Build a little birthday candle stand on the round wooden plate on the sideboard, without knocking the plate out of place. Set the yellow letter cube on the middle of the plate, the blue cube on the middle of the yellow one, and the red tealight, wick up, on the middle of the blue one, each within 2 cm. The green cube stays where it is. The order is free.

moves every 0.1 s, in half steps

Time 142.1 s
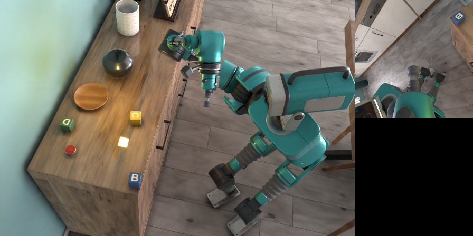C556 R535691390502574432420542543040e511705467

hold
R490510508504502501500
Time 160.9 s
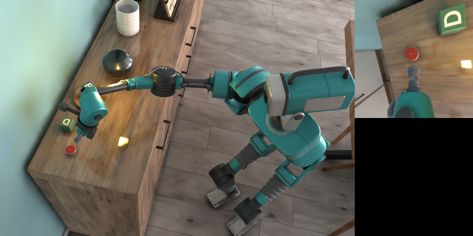C556 R431752391459591487516521596040e503724440

hold
hold
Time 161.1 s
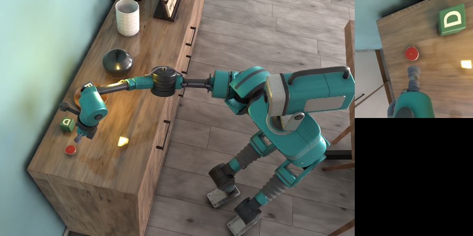C556 R431752391459590487516521596040e503724440

hold
hold
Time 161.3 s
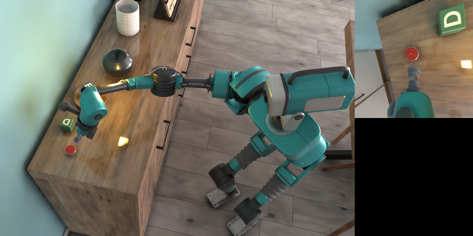C556 R431752391459590487516521596040e503724440

R500498500e500496502
Re498502500
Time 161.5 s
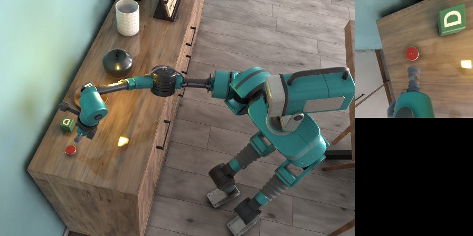C556 R431752391459591487516521596040e503724441

Re498508500
Re496512499
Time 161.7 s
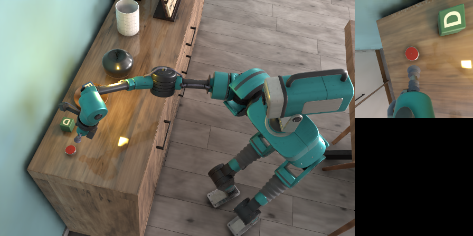C556 R431752391459590487516521596040e503724441

R500498500e496516499
Re496520497
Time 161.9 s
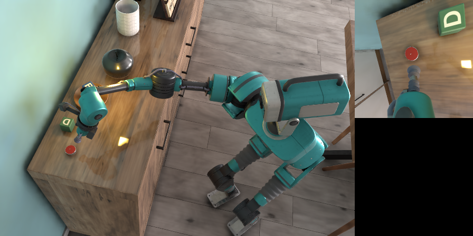C556 R431752391459590487516521596040e502726440

R500496500e496516497
Re496514499
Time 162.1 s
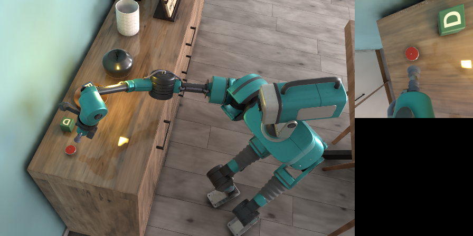C556 R431751391459590487516521596040e502728440

Re494518497
Re494524497
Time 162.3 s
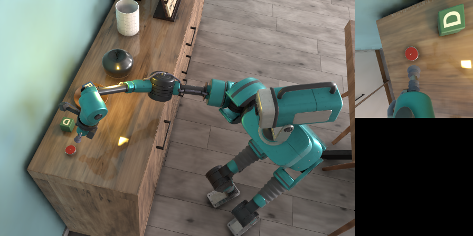C556 R431752391459591487516521596040e501730440

R500498500e495524495
R500500500e495520495
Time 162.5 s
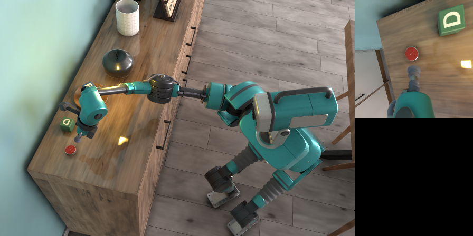C556 R431751391459590487516521596040e501733439

Re496514497
R500502500e496514497
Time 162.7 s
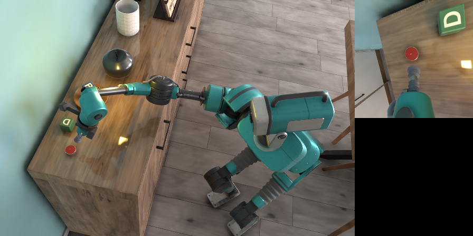C556 R431752391459590487516521596040e500735439

Re497512495
R500502500
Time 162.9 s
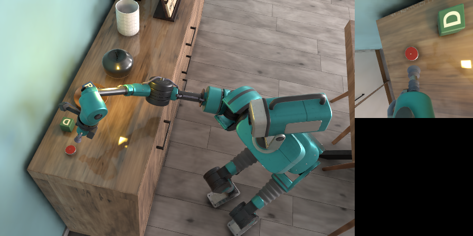C556 R431752391459590487516521596040e500736439

hold
hold
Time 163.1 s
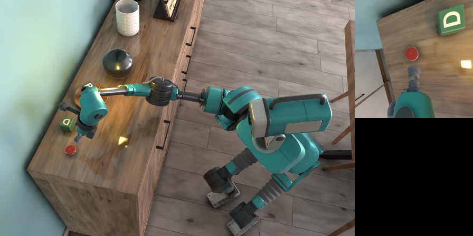C556 R431752391459590487516521596040e500736439

hold
R491522496
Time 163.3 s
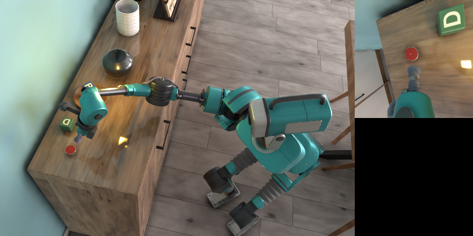C556 R431752391459590487516521596040e500736439

R483542493500502498460
R479546492
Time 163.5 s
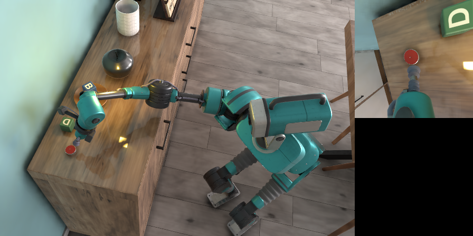C556 R429756391460591488517521596040e500738437

R479538492
R481528492
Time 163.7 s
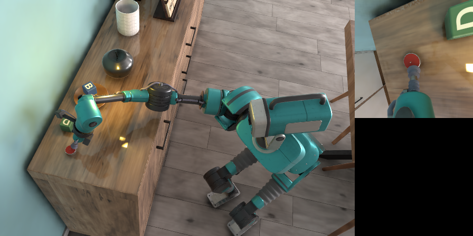C556 R427760390460591488517521596000e500739435

R483520495
R483514495
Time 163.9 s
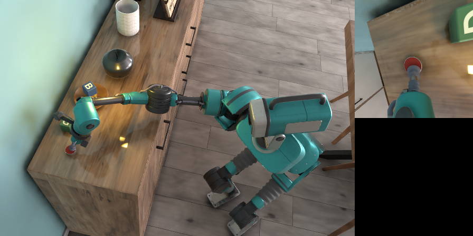C556 R424763389460591488517521596000e500739432

R483512495
R481512492
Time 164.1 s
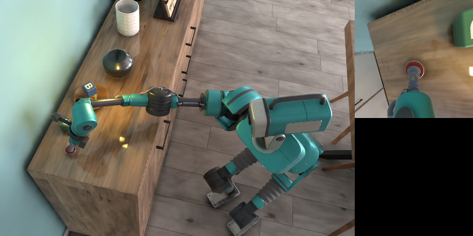C556 R422764388460591488517521596000e500739429

R483512495500500500500
R491510496
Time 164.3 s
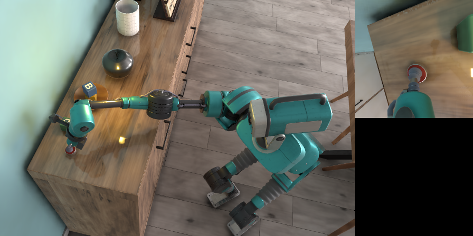C556 R421765388460591488517521596000e501737424

R498502500
R503480505
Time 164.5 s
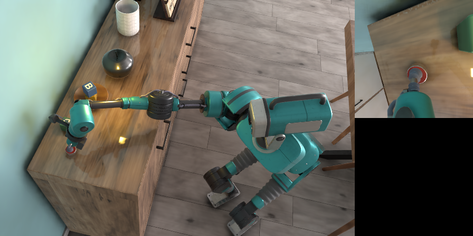C556 R421765388461591488517520596000e501737424

R508456514
R517440530
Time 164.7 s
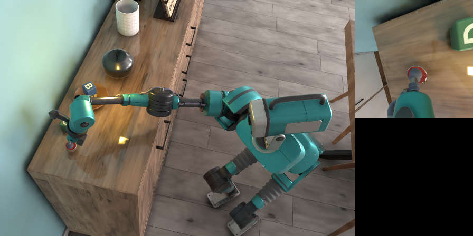C556 R422760389461591488517520596000e501735426

R519442540
R512466531
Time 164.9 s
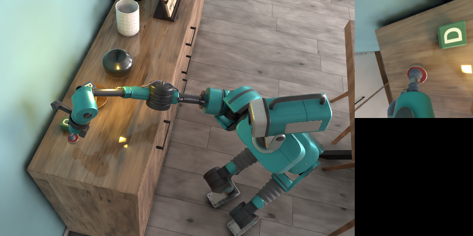C556 R424753394460591488517521596000e501734432

hold
hold
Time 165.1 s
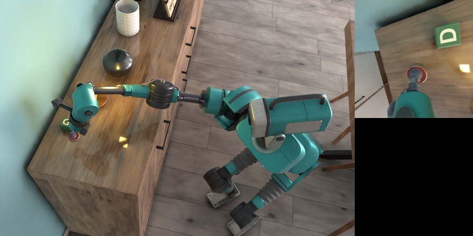C556 R425753395461591488517520596000e501734434

hold
R501490527500506500500
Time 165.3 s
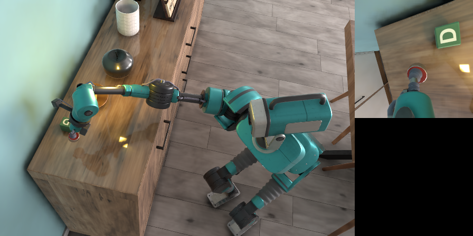C556 R425752396461591488518520596000e501734433

R505478558499512496500
R507472583499514494500
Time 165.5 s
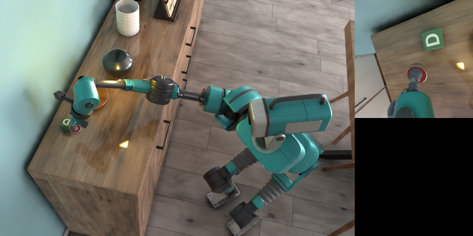C556 R426749403462592490523520595000e501733438

R509468593500516492500
R509466600500518492500
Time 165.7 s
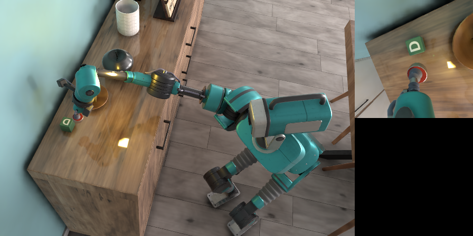C556 R426747411464593491528520594000e501732444

R509466600499518494500
R509468600501516494500
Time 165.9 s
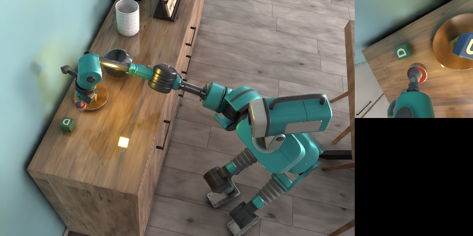C556 R428743422466594493535520592000e502730449

R509470602501514494500
R508474595501516494500
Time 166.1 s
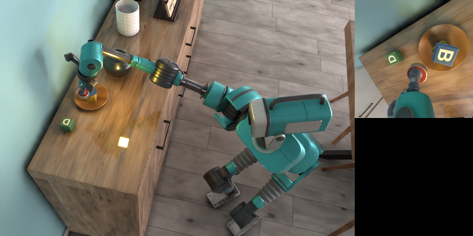C556 R429739434468594495540519590000e504728453

R508480587501518494500
R506496564501518494500
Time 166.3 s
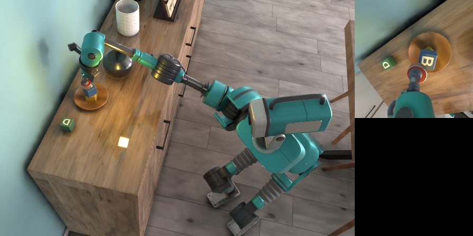C556 R430737445470596498549517586000e505725456

R503514539501516494500
R501528518501512494500
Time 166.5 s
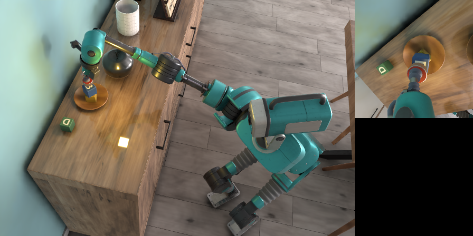C556 R430738448472596499553516584000e506725457

R499534506
R498528500500502500500
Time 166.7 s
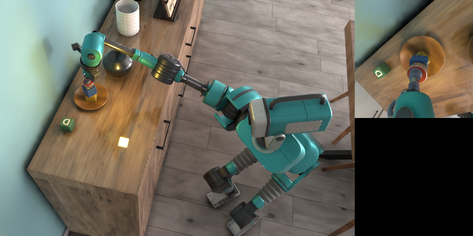C556 R430743449474597501555514582000e505728459

R500520500
hold
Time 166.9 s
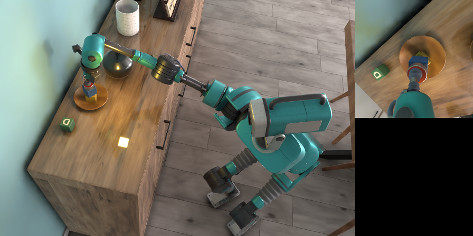C556 R430744449474596500555515582000e505730460

R500504500
hold
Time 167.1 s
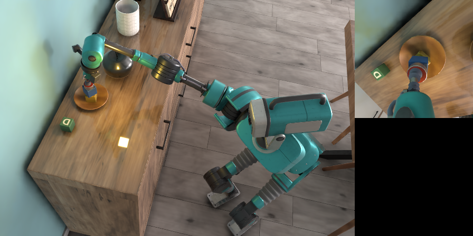C556 R431744449474596500555515582000e505730460

hold
R498504500500500500530
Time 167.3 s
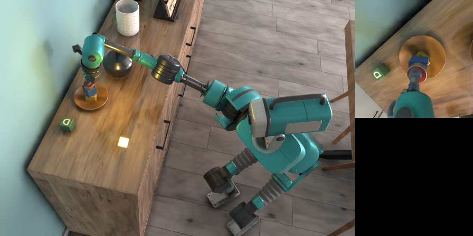C556 R431744449474597500555515582000e505730460

hold
hold
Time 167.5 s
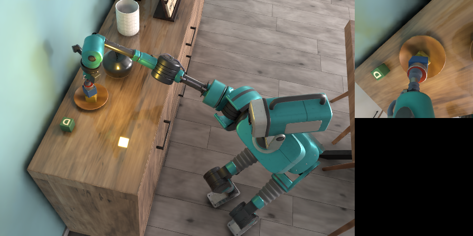C556 R431744449474597500555515582040e505730460

hold
hold
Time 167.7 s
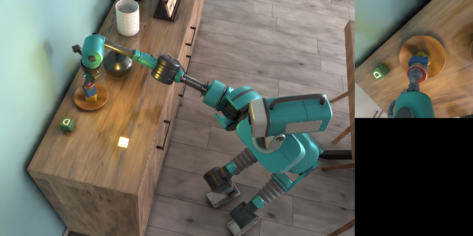C556 R431745449474597500555515582040e505730460

hold
R502494500
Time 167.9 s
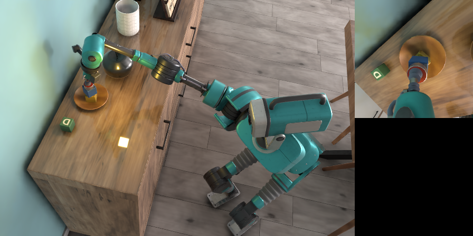C556 R431745449474597500555515582040e505730460

R508476502
R520456500
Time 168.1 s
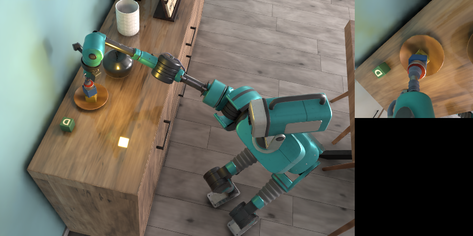C556 R432741449474597500555515582040e506729460

R535442499502502502500
R545438496501502506500
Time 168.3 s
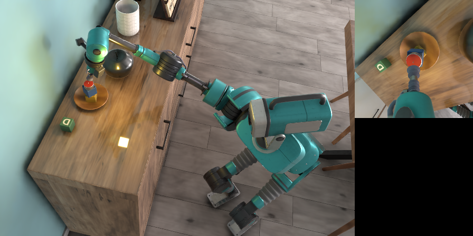C556 R436734448472596501556515582040e507727462

R554442496501502506500
R554452496503502507500
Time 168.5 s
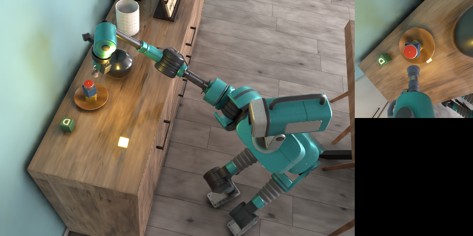C556 R442728448469595502556517581040e509727466

R546460495e517490526
R531476496502500502500e515486519
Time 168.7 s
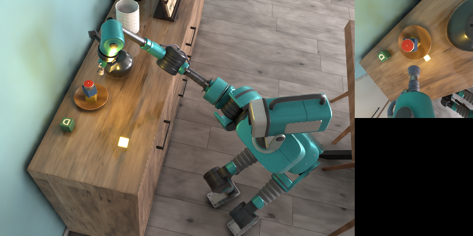C556 R447724447468595503556517581040e510726469

R515490499e508492510
hold
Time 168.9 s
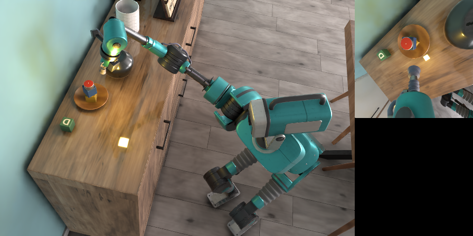C556 R448724447467594503556517581040e511725470

R500500500
hold
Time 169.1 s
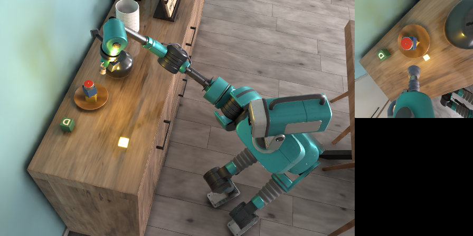C556 R448724447467594503556517581040e511725470

hold
hold
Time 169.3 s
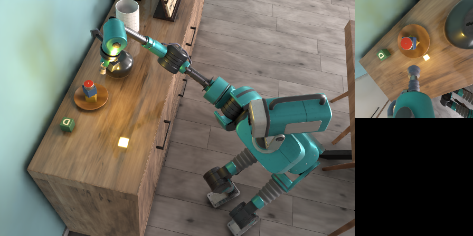C556 R448724447467595503556517581040e511725470

hold
hold
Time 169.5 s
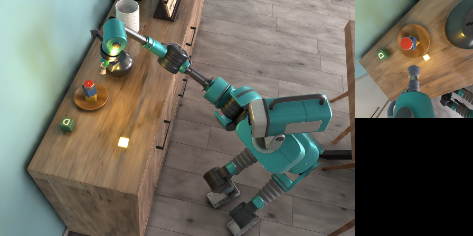C556 R448724447468595503556517581040e511725470

hold
hold
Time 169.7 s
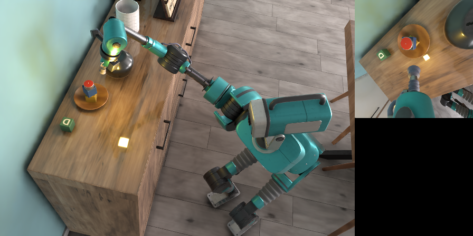C556 R448724447468595503556517581040e511725470

hold
hold
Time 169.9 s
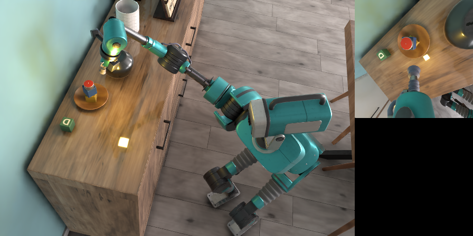C556 R448724447468595503556517581040e511725470

hold
hold
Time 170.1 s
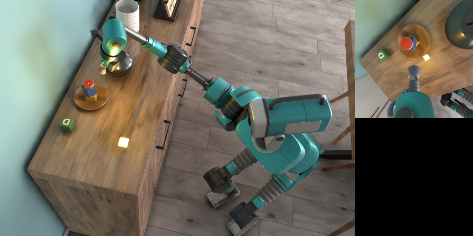C556 R448724447468595503556517581040e511725470

hold
hold
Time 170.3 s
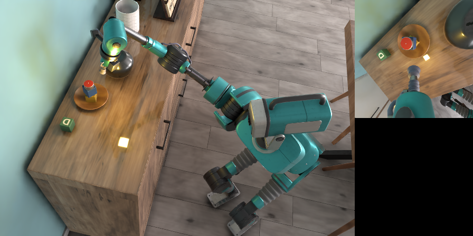C556 R448724447468595503556517581040e511725470

done
